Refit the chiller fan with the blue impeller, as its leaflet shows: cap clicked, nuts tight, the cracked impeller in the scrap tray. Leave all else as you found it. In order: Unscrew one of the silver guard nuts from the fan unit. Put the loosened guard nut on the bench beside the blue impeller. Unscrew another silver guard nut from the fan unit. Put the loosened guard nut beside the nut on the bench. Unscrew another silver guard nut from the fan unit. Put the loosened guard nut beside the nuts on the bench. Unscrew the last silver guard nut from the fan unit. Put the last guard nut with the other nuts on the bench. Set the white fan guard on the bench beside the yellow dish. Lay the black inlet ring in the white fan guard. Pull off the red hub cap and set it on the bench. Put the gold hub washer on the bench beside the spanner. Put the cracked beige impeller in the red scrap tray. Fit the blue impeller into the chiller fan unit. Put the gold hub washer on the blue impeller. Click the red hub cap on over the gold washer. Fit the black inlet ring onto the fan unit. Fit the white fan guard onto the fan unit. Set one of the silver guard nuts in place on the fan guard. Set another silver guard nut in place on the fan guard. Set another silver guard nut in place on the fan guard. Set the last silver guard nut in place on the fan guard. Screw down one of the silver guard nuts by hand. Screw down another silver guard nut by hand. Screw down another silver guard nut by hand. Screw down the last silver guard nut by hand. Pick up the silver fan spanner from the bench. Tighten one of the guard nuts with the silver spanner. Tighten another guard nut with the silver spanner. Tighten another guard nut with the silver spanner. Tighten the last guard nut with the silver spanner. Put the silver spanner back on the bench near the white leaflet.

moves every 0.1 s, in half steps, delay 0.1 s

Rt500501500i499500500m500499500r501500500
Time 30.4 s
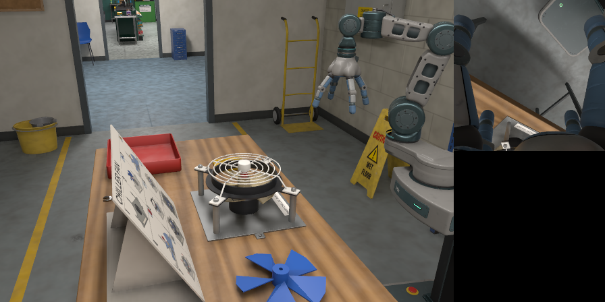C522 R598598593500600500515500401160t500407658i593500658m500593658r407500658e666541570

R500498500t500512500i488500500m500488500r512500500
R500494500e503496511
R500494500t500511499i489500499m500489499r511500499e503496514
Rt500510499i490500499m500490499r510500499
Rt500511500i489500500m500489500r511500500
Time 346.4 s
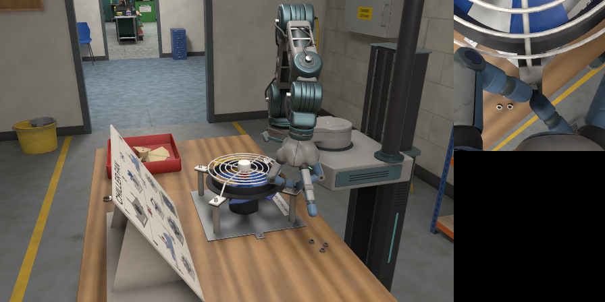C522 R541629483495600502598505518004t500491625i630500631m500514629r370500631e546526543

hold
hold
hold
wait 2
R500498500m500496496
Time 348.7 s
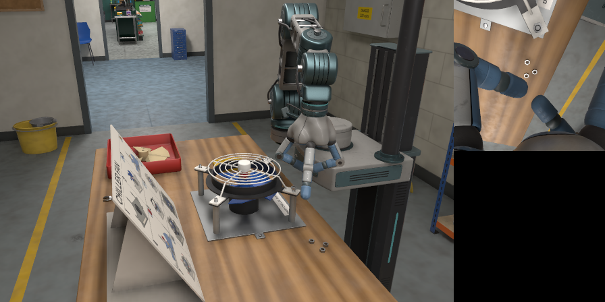C522 R547611468498600502596502471014t500484627i624500638m500517628r376500638e548526536

R507608479497528497500
R504606496497514497500
R501592501497504500500
R500572503
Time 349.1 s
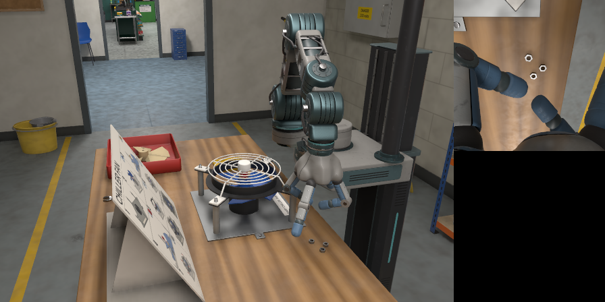C522 R550634461501600501585500448014t500484627i624500638m500517628r376500638e549533521

R500552503
R499528501
hold
hold
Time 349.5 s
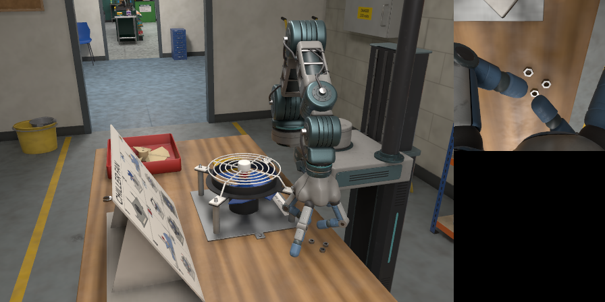C522 R550644461500600500586500449014t500484627i624500638m500517628r376500638e549535518

R501504501
R500526500500492500500
R499550499500484500500
R499556499
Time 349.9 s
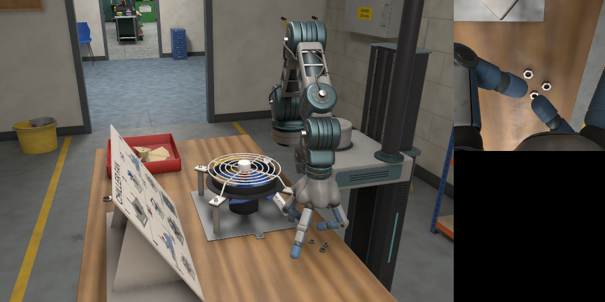C522 R550646461500600500587500451014t500484627i624500638m500517628r376500638e549536517

R499548501
R500526503
R500512503
R499510501500500500500i496500504
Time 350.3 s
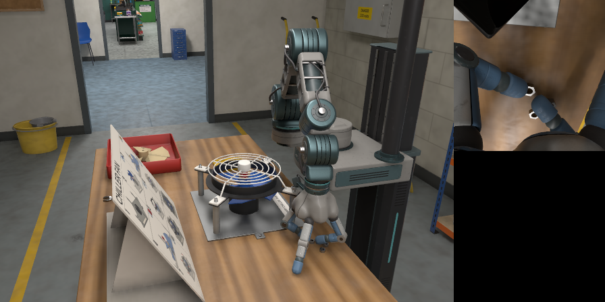C522 R550655461500600500589500455014t500484627i627500635m500517628r373500635e549540513

Rr504500504
Ri494500506r505500505
Rt500505501i495500505m500495500r504500504
hold
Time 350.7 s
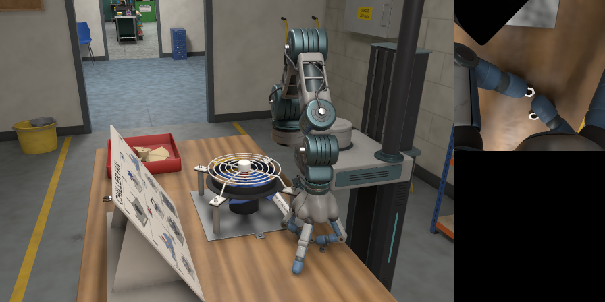C522 R550655461500600499589500455012t500485627i628500634m500516628r373500635e549540513

Rt500505500i496500504m500495500r503500503
Rt500505500m500495500
Rt500501498m500498498
Rt500502498i494500506m500497497r505500505
Rt500502497i494500506m500496496r506500506
Rm500497497r507500507
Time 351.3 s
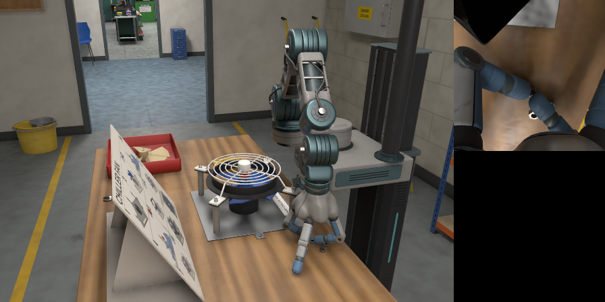C522 R550655461500600499589500455005t500489628i628500634m500513628r373500635e549540513

Ri493500507m500496497
hold
Rt500503497m500495495
Ri502500497r497500497
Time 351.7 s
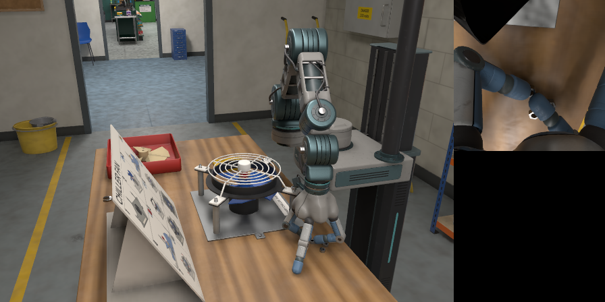C522 R550655461500600499589500455005t500489628i628500634m500513628r373500636e549540513

hold
Rt500503498m500496497
Rr498500498
hold
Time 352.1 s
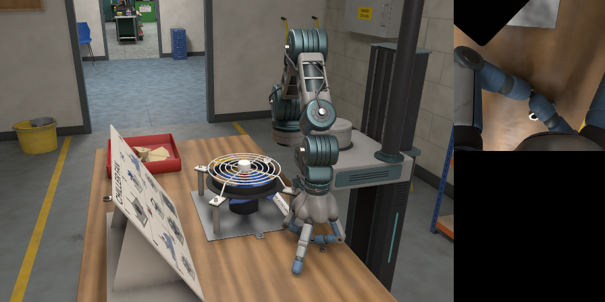C522 R550655461500600500589500455005t500489627i631500631m500513627r370500632e549540513

hold
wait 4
R500484500
R500456500
R500420500
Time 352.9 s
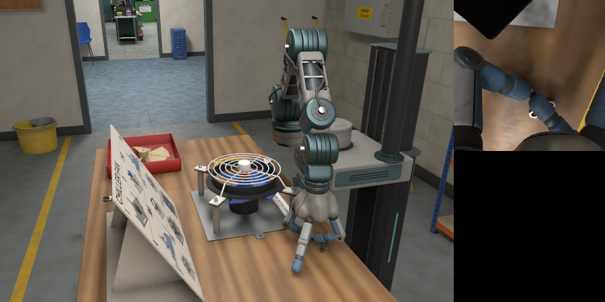C522 R550651461500600500589500455005t500489627i631500631m500513628r370500632e549538515

R499394501
R500380500
R500374503500498500500
R494376520500490500500m500495496
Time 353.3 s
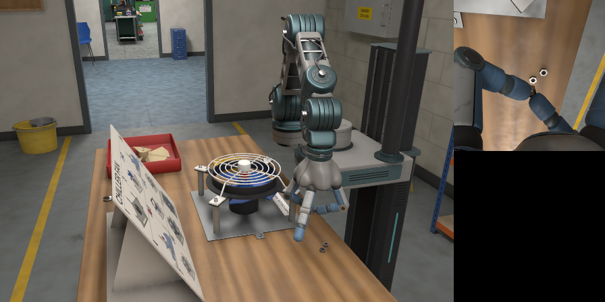C522 R550627461500600499590499456004t500489627i631500631m500513628r370500632e549530527

R487386541501480501500
R477410573501474501500
R471434602501470501500
R465456619500470500500
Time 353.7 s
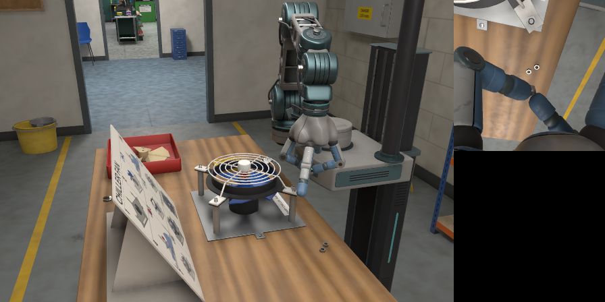C522 R547609472499600498595500469004t500489627i631500631m500513628r370500632e548525540

R464470623500470500500
R465482624501468501500
R465492627501468501500
R464502628501470501500
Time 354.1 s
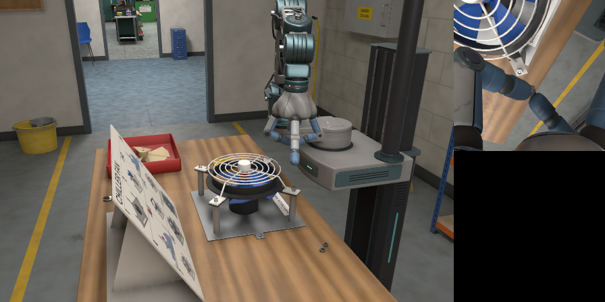C522 R539603498499600497600501492004t500489627i631500631m500513628r370500632e545522567

R462510627500470503500
R464524623500468503500
R467538614501470501500
R475558589501470501500e522498557
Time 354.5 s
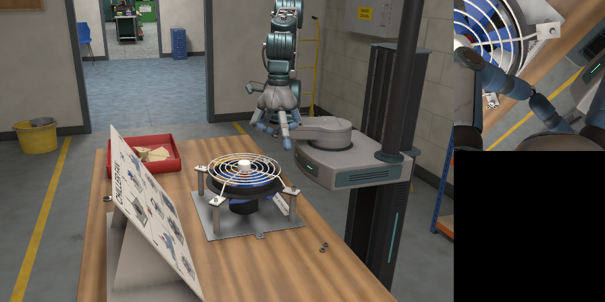C522 R531606524498600495599503515004t500489627i631500631m500513628r370500632e549524593

R483570559500472503500e513490524
R493568532501482501500e501490496
R497554508e496492482
R499530501e496494484
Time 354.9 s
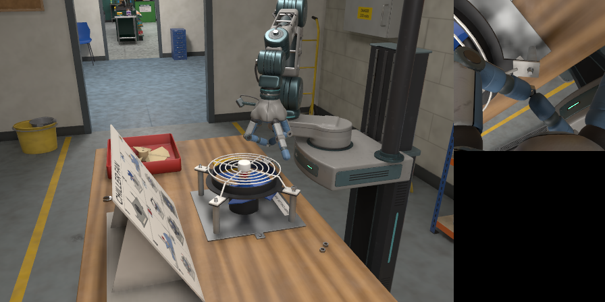C522 R528621535498600496595503531004t500489627i631500631m500513628r370500632e551522598

R500510503499500501500
R501500501499500501500
hold
hold
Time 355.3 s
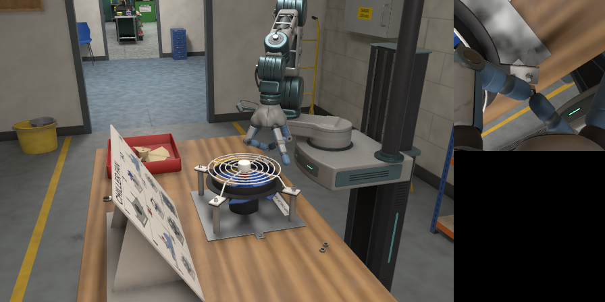C522 R528623535498600495595504531004t500489627i631500631m500513628r370500632e551522597

hold
R497514500
R496528499
R497522497
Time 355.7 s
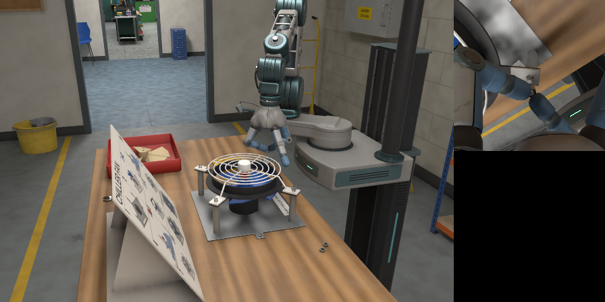C522 R528625535498600495595504531004t500489627i631500631m500513628r370500632e551522596

hold
hold
hold
R501502501501500501500
R501506501
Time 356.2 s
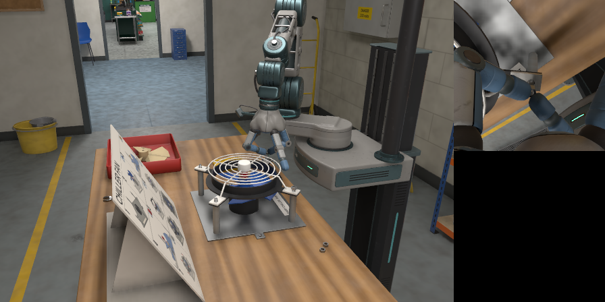C522 R528626535498600495595504531004t500489627i631500631m500513628r370500632e550522594

R500506500
R499506501
R500506500
R500508500
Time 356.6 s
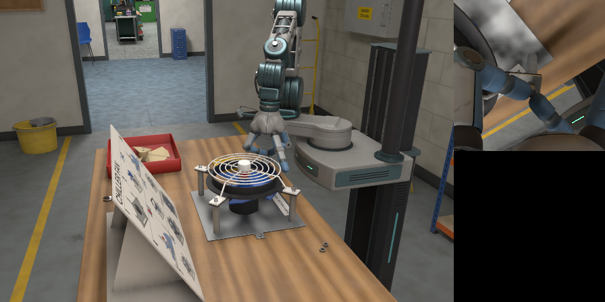C522 R528628535497600496595504531004t500489627i631500631m500513628r370500632e550522593

R500508500e507500493
R500506500
R501498501
hold
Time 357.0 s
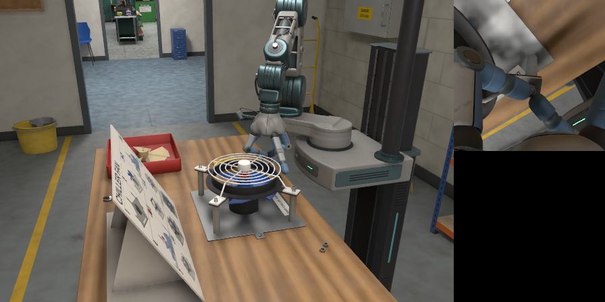C522 R528629535497600496595504531004t500489628i631500631m500512628r370500632e551522592

R500498500
hold
hold
hold
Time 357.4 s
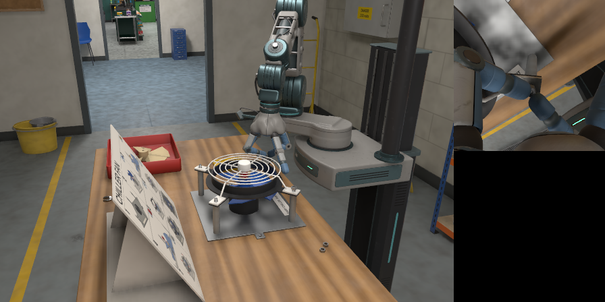C522 R528629535497600496595504531004t500489628i631500631m500512628r370500632e551522593

R499498501t500502498m500497498
Rt500501499m500499499
Rt500499500m500501500
R500498500t500496500m500503500
Rt500495500m500505499
R500500500500498500500t500495500i498500502m500503500r502500502
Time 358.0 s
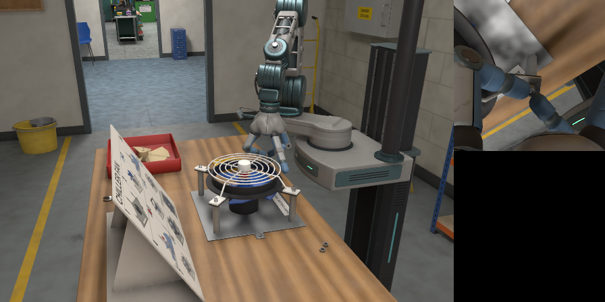C522 R528628535497600496595504531010t500486628i631500631m500515628r370500632e551522593

R500500500i496500504r504500504
Rt500499500i495500505r505500505
R500496500i496500504r504500504
R500472500i497500503
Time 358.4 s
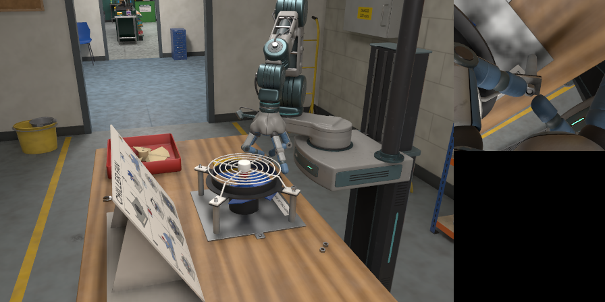C522 R528628535497600496595504532014t500483628i627500635m500516628r373500635e551522593

R500444497500502500500
R506418486500508500500m500500499r501500501
R510406468501516499500
R520418432501524499500
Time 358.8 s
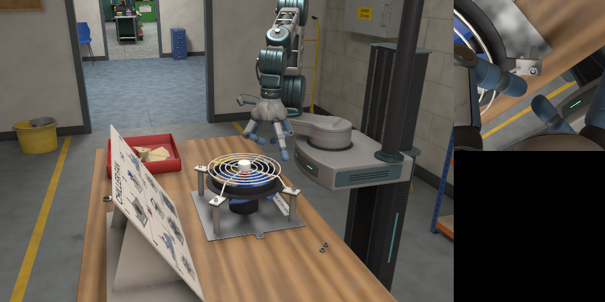C522 R529612532497600496596504526014t500483628i624500638m500516627r376500638e552522599

R530442403500528497500
R539464383501530496500
R539480377503530497500
R540492376501530499500
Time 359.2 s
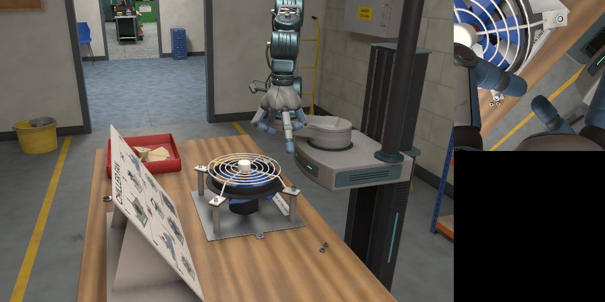C522 R535603513498600497600502507014t500483628i624500638m500516627r376500638e548522587

R540500376500530497500
R542508377500530497500
R540516379499530499500
R540526379499530499500
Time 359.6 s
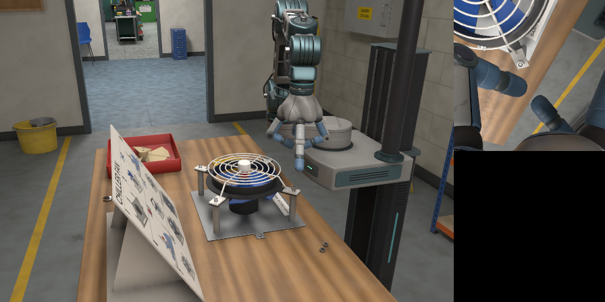C522 R545604483499600499598501482014t500483628i624500638m500516627r376500638e546525555

R539534383499530499500
R536548386499530499500e512546387
R533564394499530499500e513554394
R526586421499528499500
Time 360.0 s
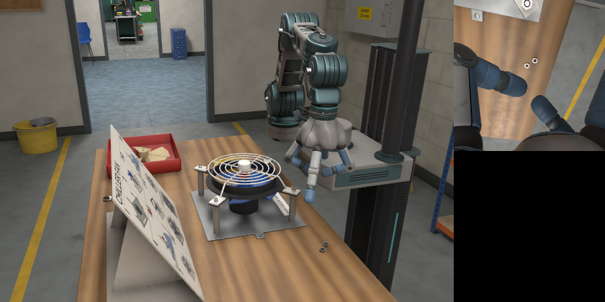C522 R553614459500600500592500460014t500483628i624500638m500516627r376500638e548535530

R517604446499526499500
R509606472497516500500
R501598490497506500500
R499580501
